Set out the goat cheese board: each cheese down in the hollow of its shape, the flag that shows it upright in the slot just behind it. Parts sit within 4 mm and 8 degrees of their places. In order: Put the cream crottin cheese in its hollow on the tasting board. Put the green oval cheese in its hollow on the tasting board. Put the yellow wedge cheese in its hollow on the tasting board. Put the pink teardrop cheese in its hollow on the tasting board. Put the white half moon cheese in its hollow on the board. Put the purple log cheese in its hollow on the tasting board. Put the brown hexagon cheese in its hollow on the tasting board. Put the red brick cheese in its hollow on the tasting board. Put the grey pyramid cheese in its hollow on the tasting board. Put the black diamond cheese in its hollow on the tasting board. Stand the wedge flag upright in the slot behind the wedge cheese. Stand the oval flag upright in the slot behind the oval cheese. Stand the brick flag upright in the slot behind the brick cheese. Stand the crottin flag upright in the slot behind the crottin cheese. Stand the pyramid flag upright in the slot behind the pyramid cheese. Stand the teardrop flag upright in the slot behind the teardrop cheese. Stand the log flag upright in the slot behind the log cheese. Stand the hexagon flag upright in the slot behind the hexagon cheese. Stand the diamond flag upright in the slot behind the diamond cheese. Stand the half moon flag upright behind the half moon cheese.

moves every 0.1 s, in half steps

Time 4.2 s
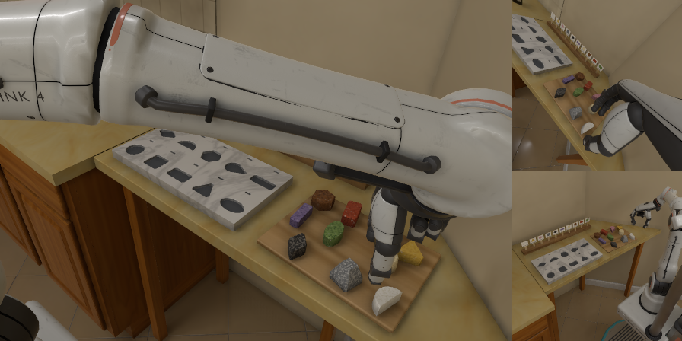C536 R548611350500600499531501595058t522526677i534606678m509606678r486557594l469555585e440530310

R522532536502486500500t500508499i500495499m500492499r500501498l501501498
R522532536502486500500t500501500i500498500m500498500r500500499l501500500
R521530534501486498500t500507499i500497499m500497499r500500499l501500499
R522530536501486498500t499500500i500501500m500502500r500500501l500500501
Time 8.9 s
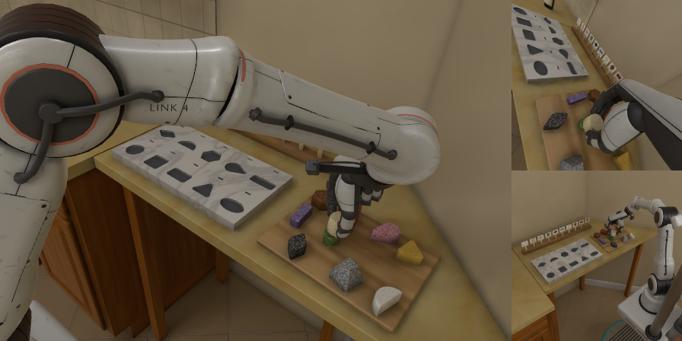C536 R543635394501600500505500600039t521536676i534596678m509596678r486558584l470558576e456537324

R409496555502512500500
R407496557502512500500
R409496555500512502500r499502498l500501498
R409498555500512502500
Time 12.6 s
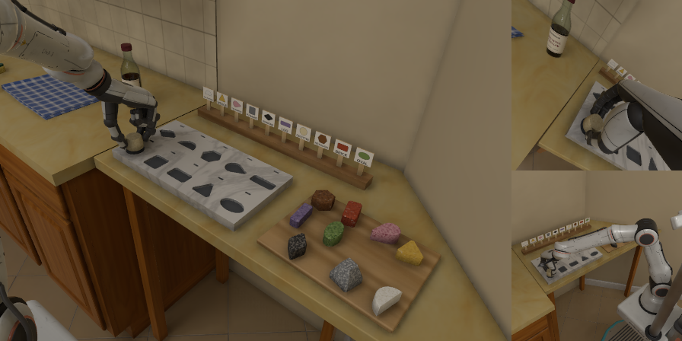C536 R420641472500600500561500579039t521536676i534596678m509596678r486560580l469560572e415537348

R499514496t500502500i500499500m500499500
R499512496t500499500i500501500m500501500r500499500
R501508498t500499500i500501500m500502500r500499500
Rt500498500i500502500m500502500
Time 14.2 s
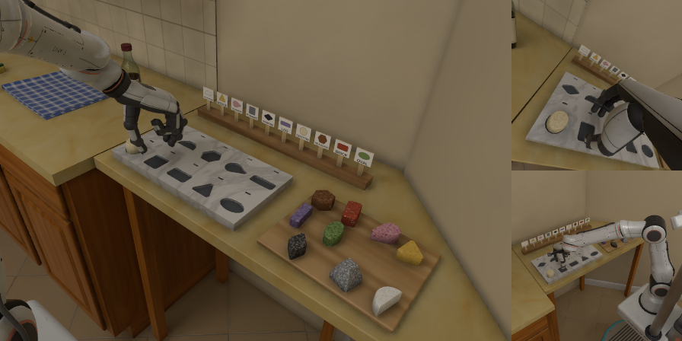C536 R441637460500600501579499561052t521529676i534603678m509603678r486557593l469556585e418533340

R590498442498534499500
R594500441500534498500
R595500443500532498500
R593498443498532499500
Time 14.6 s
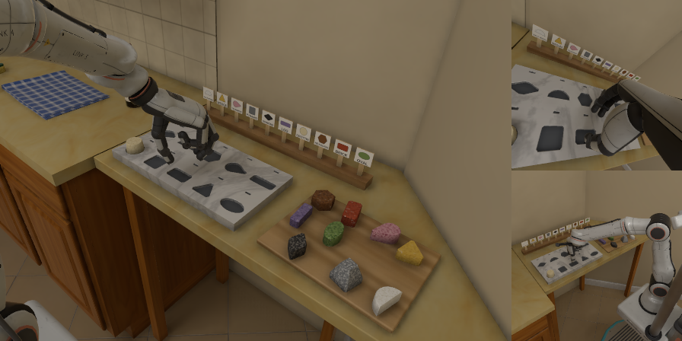C536 R461637448500600501592500540052t521529676i534603678m509603678r486557594l469556585e422532335

R594498441498534499500
R594498441500534498500
R594500441498534499500
R595500443498532499500
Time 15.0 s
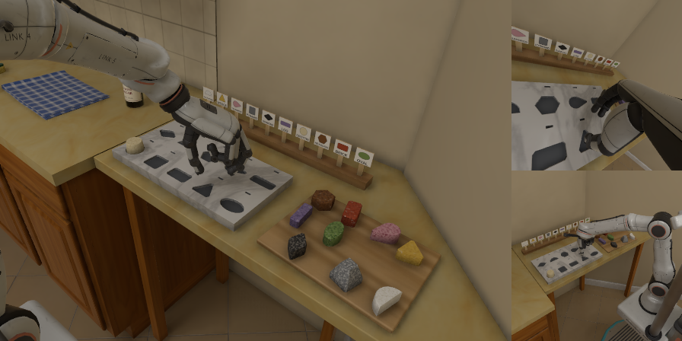C536 R481636435499600501599501515052t521529676i534603678m509603678r486557594l469556585e425531333

R597500442498532499500
R594498441500534498500
R593498443499534496500
R593500443497534497500
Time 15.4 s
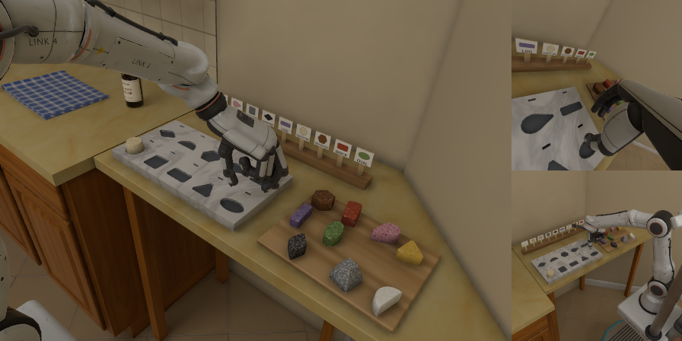C536 R502636423500600501600500490052t521529676i534603678m509603678r486557594l469556585e429532333

R595500443498532499500
R595500443500532498500
R592500441500534498500
R593500443500534498500
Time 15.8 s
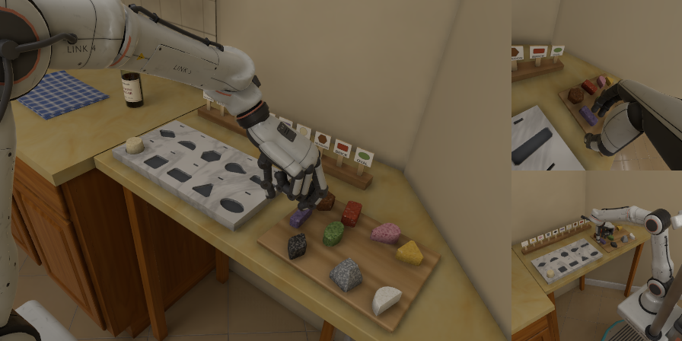C536 R522636410499600501594501465052t521529676i534603678m509603678r486557594l469556585e436534336

R593500443499532496500
R589502444497532497500
R582504450498530499500t500502500i500498500m500497500
R562510461500522498500i499500500m500499500
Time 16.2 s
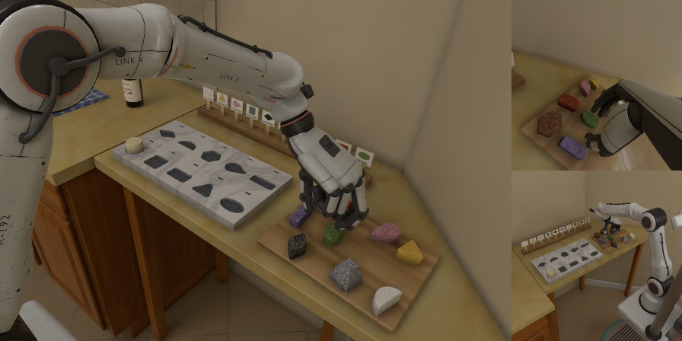C536 R541637399499600501583501445051t521530676i534602678m509602678r486557594l469556585e445538340

R537516476500514498500t500506499i499498500m500498499r500500497l501500498
R515510488t500499500i500501500m500501500r499500500l501500500
Rt500502500i500499500m500498500r500500499l501500499
R500498498500502498500t500499501m500499501r500500502l500500501
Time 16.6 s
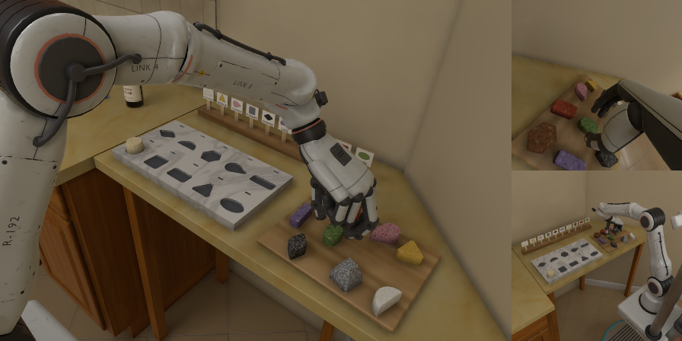C536 R544639397500600501581500441048t521532676i533602678m509601678r486557593l470556584e449539341

Rt500501500m500499500r500500501
Rt500505499i500497500m500498499r500500498l500500498
Rt500501500i500501500m500499500r500500501l500500501
Rt500503500i500499500m500498500r500500499l500500499
R498498500t500497501m500501501r500500502l500500501
hold
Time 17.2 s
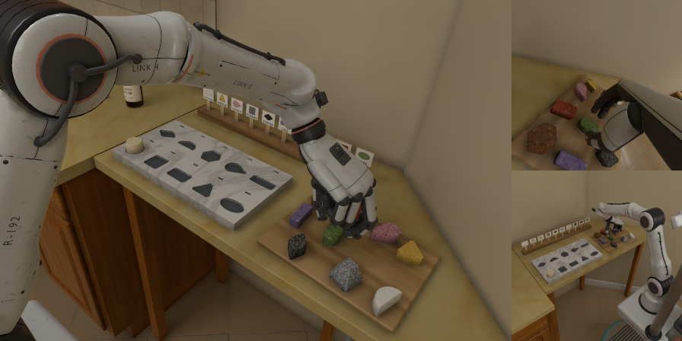C536 R544639397500600500580500441043t521535676i533600678m509599678r486557593l469556584e449540342

Rt500498500r500500501
hold
hold
R498514499
R498528499t500502500i500499500m500497499
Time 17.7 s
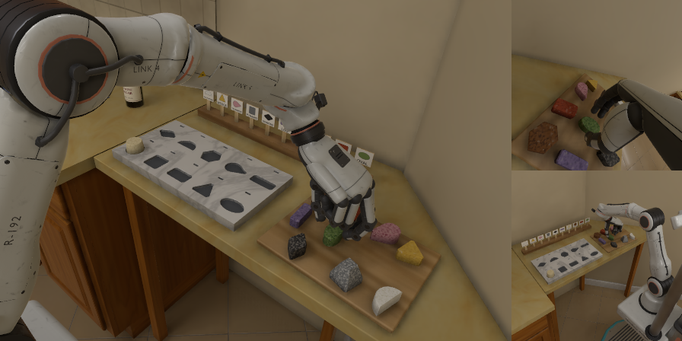C536 R544642397500600500580500441045t521533676i533600678m509600678r486557594l469556584e449540342

R500528498t500504500i500497500m500495499
R500518498t500504500i500497500m500495500
R497510497t500504500i500497500m500496500
Rt500503500i500497500m500496500
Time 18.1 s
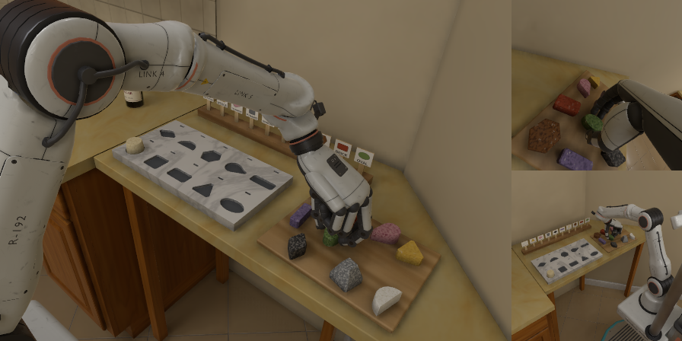C536 R544646397500600500580500441036t521538676i533596678m509594678r486557594l469556584e450541343

Rt500503500i500497500m500495500
Rt500503500i500497500
Rt500499500i500497500m500501500
Ri500497500
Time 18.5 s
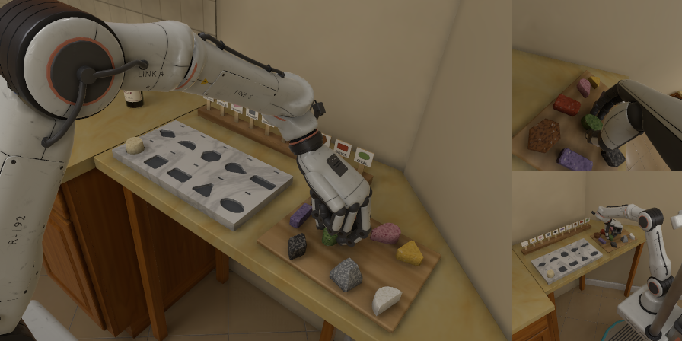C536 R544645397500600500580500441033t522538677i533593678m509593678r486557594l469556584e450541343

R500496500i500496500
R500482500500498500500t500503500i500501500m500498500
R498466499500494500500t500507499i500500499m500496499r500501497l501500498
R486458502500484500500t501508498r500500496l501501496
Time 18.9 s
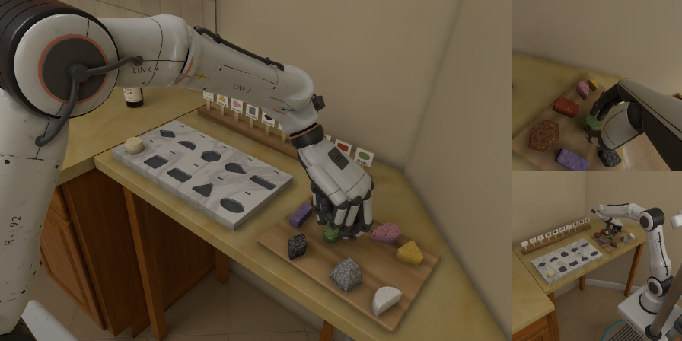C536 R544641398500600500583500444029t521541676i533592677m509591677r486557592l470556583e449540342

R471462507500470500500t500506499i500498500m500497499r500500496
R460472512500464500500r500500496l501501496
R454482514500464500500t499497501i500501501m500500501r500500504l500499504
R451490517502462500500t500500501i500497500m500497501
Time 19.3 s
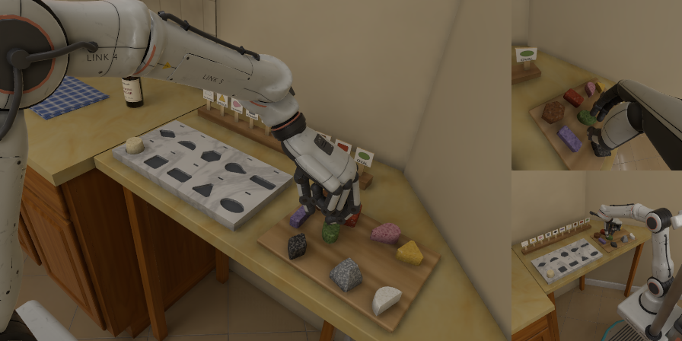C536 R535636401501600500595499468025t521544676i533592678m509589677r486557591l470556582e441534335

R451494517502462500500t500501501i500496500
R450496515500464500500m500496500
R448496515500464502500t500504500i500496500m500495500
R450498515502464501500t500504500i500496500m500495500
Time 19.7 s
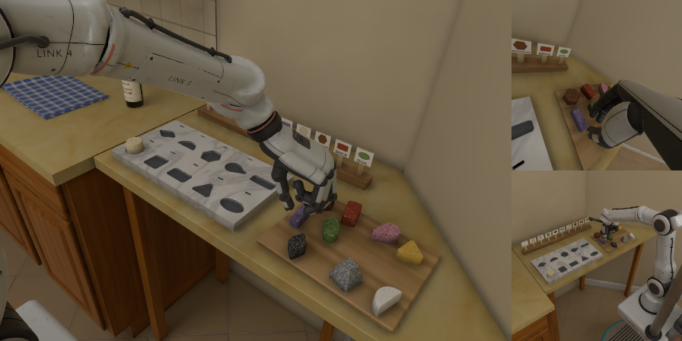C536 R524635405501600500600499496017t522547677i533587678m509584678r486557594l470555585e433531327

R451498517502464501500t500504500i500496500m500495500
R451498517500464502500t500504500i500496500m500495500
R450498515500464502500t500504500i500496500m500495500
R450500515502462501500t500504500i500496500m500495500
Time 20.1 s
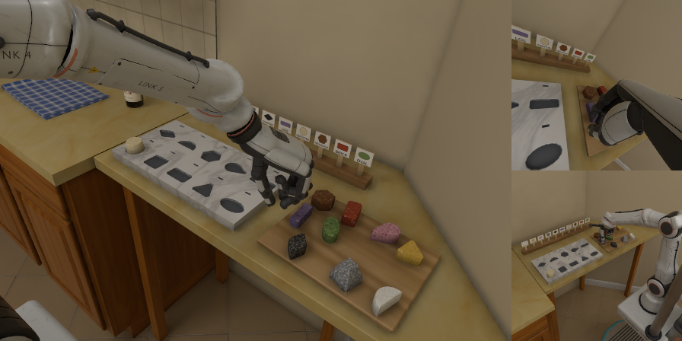C536 R513635409501600500597499524007t522552677i533582678m509578678r486557594l470555585e427529321

R451498517502464501500t499504500i500496500m500495500
R451498517500464502500t499504500i500496500
R451498517500464502500t500504500i500495500
R450500515500462502500t500504500i500495500
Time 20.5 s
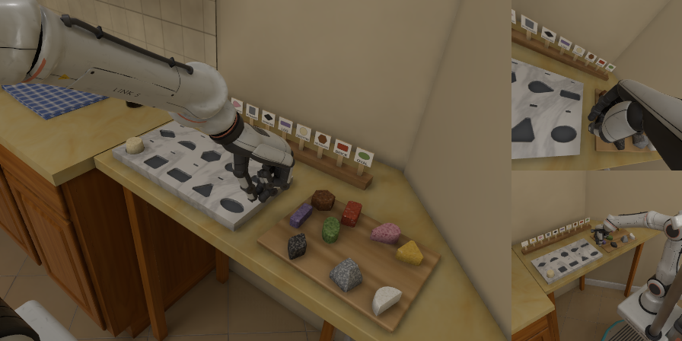C536 R502635413501600500586499550000t521556677i534576678m509574678r486557594l470555585e423528315

R451502517502462501500t500501500i500499500m500499500
R453506516502464501500t500505498i500499499m500497499r500500497l500500498
R455510516500466502500t501506498i499498499r500500496l501500496
R464520511501468504500r500500496l501501496
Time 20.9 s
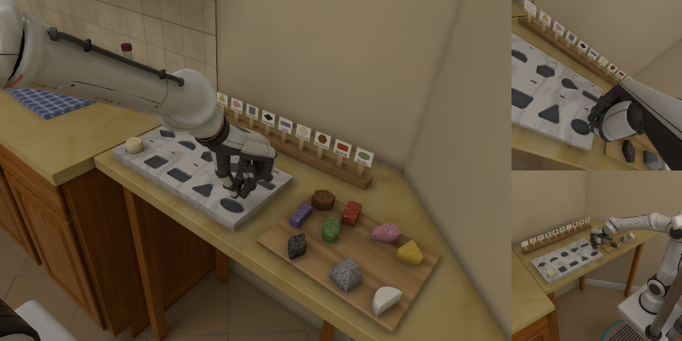C536 R492637417502600500569499572000t522559676i533575677m509573678r486557591l470555582e421528312

R475524508501474504500t500502500i500499500m500499499r500500496l501501496
R488518503502486501500r500500496l501501496
Rr500501496l500501497
Rt500502499
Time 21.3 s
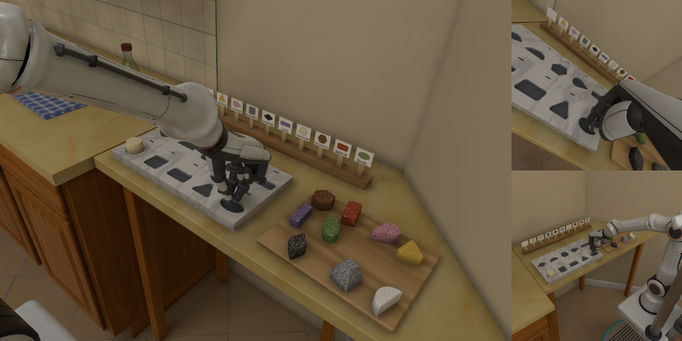C536 R489640418501600501562499578000t522559676i534574678m509573678r486557586l470557578e421528313

R500498498500500502500r499502499
hold
hold
R513488495500510500500i499500500
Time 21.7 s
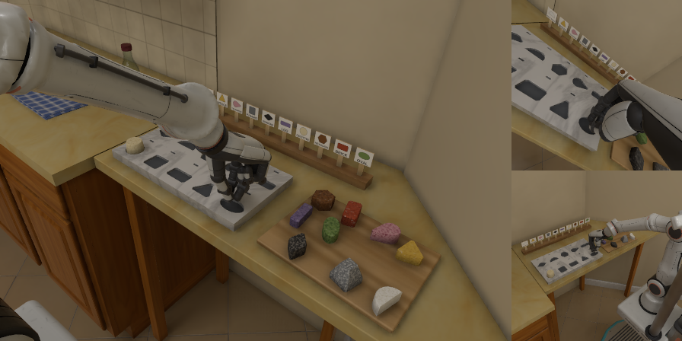C536 R490640417500600500563499578000t522559676i534574678m509573678r486559586l470557577e421528313

R530478490500522500500t500495500i500506500m500505500r500499502l501499502
R545480484500530500500t500483501i501514501m500515500r500498504l500499502
R555490482500534500500t500475501i500518500m500523501r500499507l500499502
R559496481500534500500i500520500m500522500l500500502
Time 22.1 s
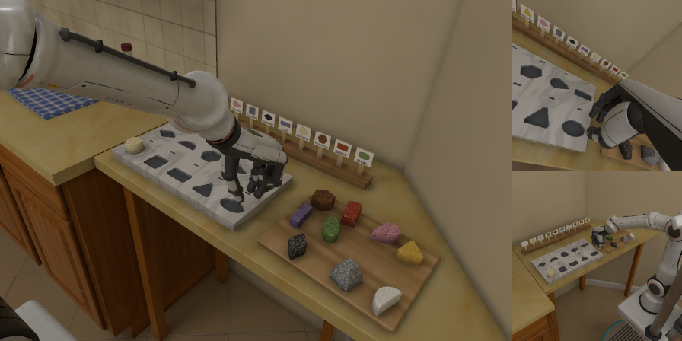C536 R500637414500600501579500561029t522540677i534589678m509591678r486557591l469556580e422528314

R560498478498536499500r500500503l500500502
R562498478498536499500m500506500r500500502l501500502
R563498480500536498500l501500502
R560500478500536498500l501500503
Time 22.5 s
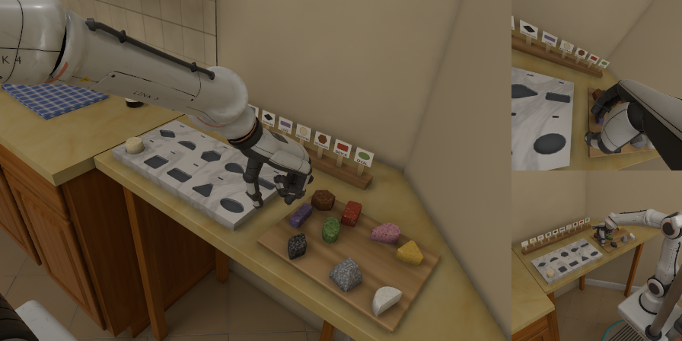C536 R513637410499600501593500538046t521533677i533600678m509600678r486557594l470556582e426529318

R560500478497536497500
R560498478497536497500l500499502
R561500480500536498500
R561500480500534498500
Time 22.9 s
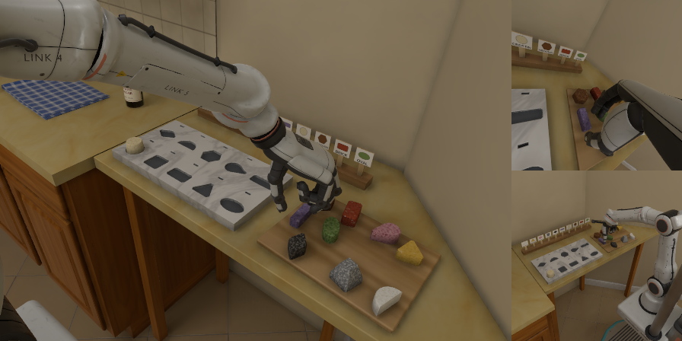C536 R527637406500600501599500511046t521533677i533600678m509600678r486557594l469555585e432530324

R560500478500534498500
R560500478500536498500
R559504479498536499500
R547512484498530499500
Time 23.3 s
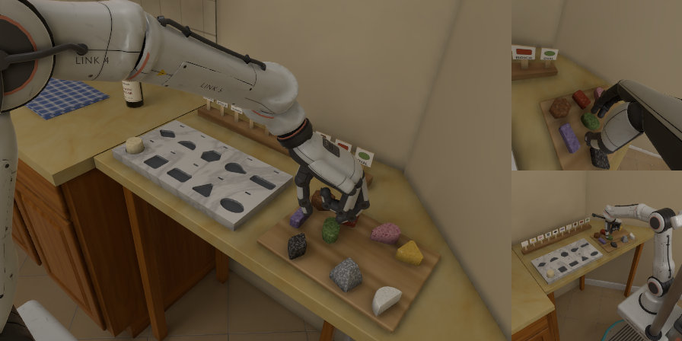C536 R540637401500600501599500485046t521533677i533600678m509600678r486557594l469555585e440533331

R536516487500524498500
R518512491500514498500
hold
R500498498
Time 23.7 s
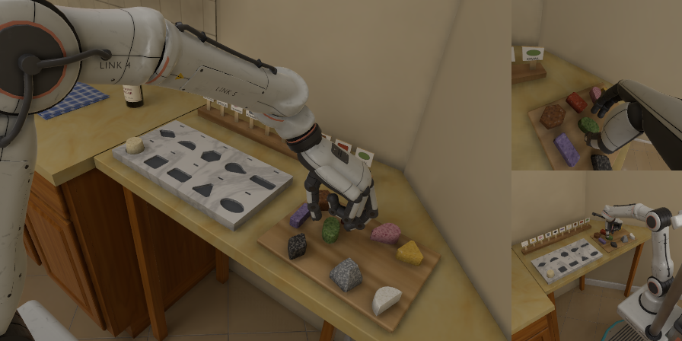C536 R543639400500600501597500477046t521533677i533600678m509600678r486557594l469555585e444535334

R500498498
R500502498
R498514499
R500526498500502500500t500504500i500498500m500497500
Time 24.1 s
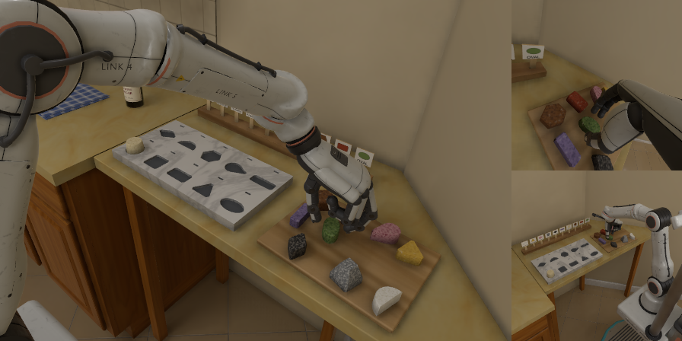C536 R543642400500600501597500477046t521533677i533600678m509600678r486557594l469555585e444535335

R500526498t500506500i500496500m500495500
R500520498t500506500m500495500
Rt500505500i500496500m500495500
R497502497t500505500i500496500m500495500
